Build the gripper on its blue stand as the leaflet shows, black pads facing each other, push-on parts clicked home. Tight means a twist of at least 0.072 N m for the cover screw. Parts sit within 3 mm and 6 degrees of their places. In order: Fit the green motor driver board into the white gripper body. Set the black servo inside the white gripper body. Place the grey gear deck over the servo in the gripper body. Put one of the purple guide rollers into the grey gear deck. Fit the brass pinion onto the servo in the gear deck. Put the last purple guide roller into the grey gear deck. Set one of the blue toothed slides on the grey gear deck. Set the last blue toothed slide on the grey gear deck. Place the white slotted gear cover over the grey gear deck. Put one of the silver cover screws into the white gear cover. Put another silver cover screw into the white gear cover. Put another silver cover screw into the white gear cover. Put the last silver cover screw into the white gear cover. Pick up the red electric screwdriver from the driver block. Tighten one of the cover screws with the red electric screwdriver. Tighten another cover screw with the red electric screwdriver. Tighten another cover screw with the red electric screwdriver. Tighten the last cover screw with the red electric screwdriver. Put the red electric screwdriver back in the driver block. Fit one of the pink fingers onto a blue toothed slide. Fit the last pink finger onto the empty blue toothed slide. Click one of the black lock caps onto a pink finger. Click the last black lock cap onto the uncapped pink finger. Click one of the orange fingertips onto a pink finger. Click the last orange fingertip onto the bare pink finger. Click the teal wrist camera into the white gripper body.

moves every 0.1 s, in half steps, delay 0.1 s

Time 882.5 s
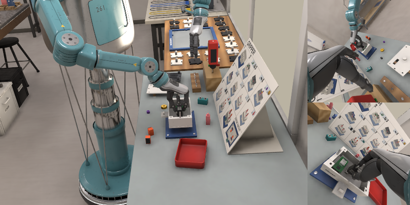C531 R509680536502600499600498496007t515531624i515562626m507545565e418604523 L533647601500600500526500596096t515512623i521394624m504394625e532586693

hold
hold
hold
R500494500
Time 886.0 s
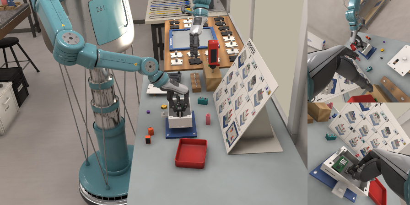C531 R509680536502600498600498496007t515531624i515562626m507545565e419604523 L533647601500600500526500596096t515512623i521394624m504394625e532586693

hold
R500500500
hold
R500498500
R500492500
R500486500
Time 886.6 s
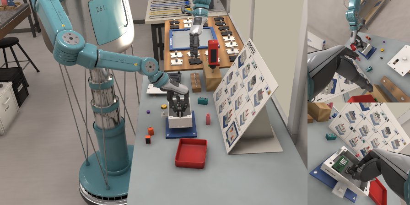C531 R509680536502600498600498496007t515531624i515562626m507545565e419604523 L533647601500600500526500596096t515512623i521394624m504394625e532586693

hold
R500496500
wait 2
R499502498
hold
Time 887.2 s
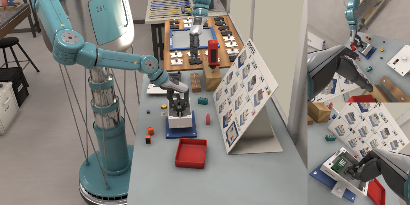C531 R509678536502600498600498496007t515531624i515562626m507545565e419603523 L533647601500600500526500596096t515512623i521394624m504394625e532586693

R500504500
R500506500
R500506500
R500506500
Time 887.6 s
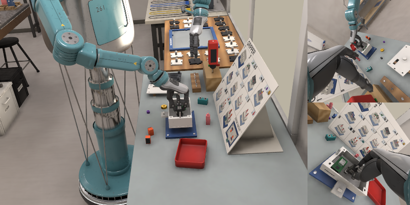C531 R509679536502600498600498496007t515531624i515562626m507545565e419603523 L533647601500600500526500596096t515512623i521394624m504394625e532586693

hold
R500506500
hold
hold
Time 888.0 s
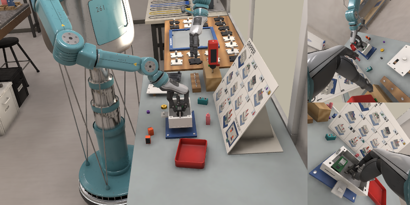C531 R509680536502600498600498496007t515531624i515562626m507545565e419604523 L533647601500600500526500596096t515512623i521394624m504394625e532586693

R500496500
R500490500
hold
R500496500
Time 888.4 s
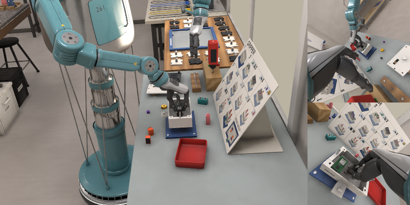C531 R509678536502600498600498496007t515531624i515562626m507545565e419603523 L533647601500600500526500596096t515512623i521394624m504394625e532586693

hold
hold
R499500502501498498500
R497502503503498495500
R499504502
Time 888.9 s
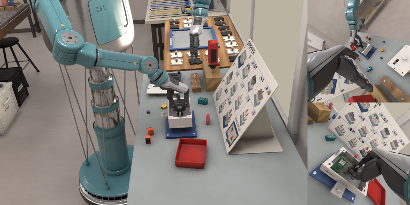C531 R509678536503600499600497496007t515531624i515562626m507545565e418604523 L533647601500600500526500596096t515512623i521394624m504394625e532586693

R500504500
R500506500
R500506500
R500504500
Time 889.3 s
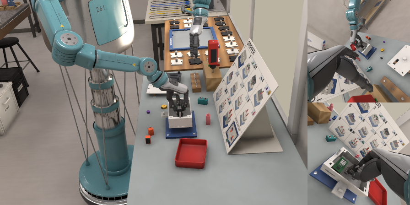C531 R509679536504600500600496496007t515531624i515562626m507545565e418604523 L533647601500600500526500596096t515512623i521394624m504394625e532586693

R500504500
hold
hold
hold
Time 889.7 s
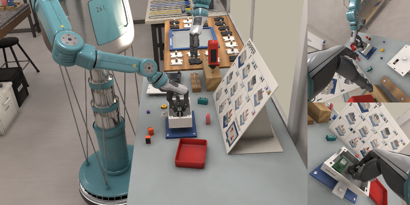C531 R509680536504600500600496496007t515531624i515562626m507545565e418604523 L533647601500600500526500596096t515512623i521394624m504394625e532586693

R498492501
R498486501
hold
R502496499
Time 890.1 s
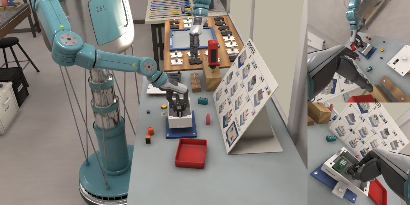C531 R509678537504600500600496497007t515531624i515562626m507545565e417604523 L533647601500600500526500596096t515512623i521394624m504394625e532586693

hold
hold
R502502499498500501500
R504502499496500501500
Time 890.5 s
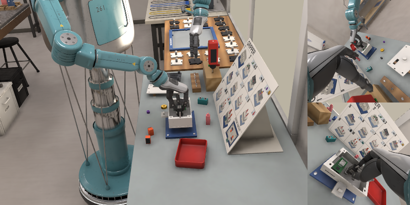C531 R509678536504600500600496496007t515531624i515562626m507545565e418604523 L533647601500600500526500596096t515512623i521394624m504394625e532586693

R502504499
R500506500
R500506500
R500504500
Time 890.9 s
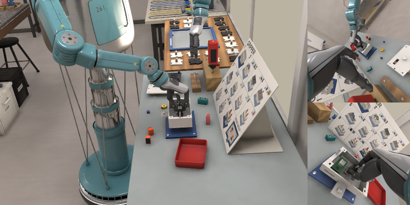C531 R510679536503600498600497496007t515531624i515562626m507545565e418604523 L533647601500600500526500596096t515512623i521394624m504394625e532586693

R501504502
R500506500
hold
R498504501
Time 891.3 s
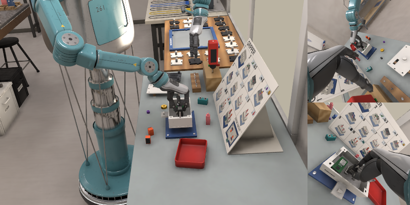C531 R510680536504600498600496497007t515531624i515561626m507545565e418604523 L533647601500600500526500596096t515512623i521394624m504394625e532586693

hold
hold
R500496500
R500490500
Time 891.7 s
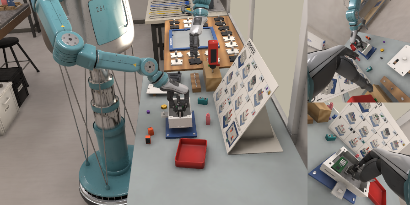C531 R510680536504600498600496497007t515531624i515562626m507545565e418604523 L533647601500600500526500596096t515512623i521394624m504394625e532586693

R500490500
hold
hold
hold
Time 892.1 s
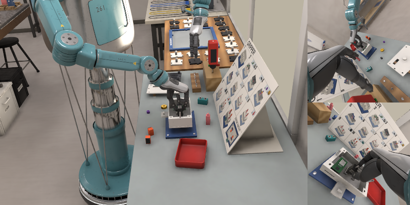C531 R510678536503600498600497497007t515531624i515562626m507545565e418604523 L533647601500600500526500596096t515512623i521394624m504394625e532586693

R499502498
R498502499
R498504499
R498504501
R500506500
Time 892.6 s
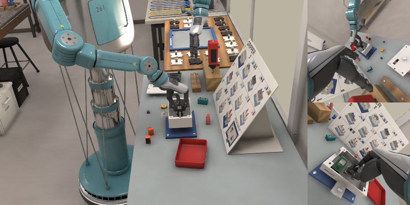C531 R509679536503600498600497496007t515531624i515562626m507545565e418604523 L533647601500600500526500596096t515512623i521394624m504394625e532586693

R500504500
R500504500
R500504500
hold
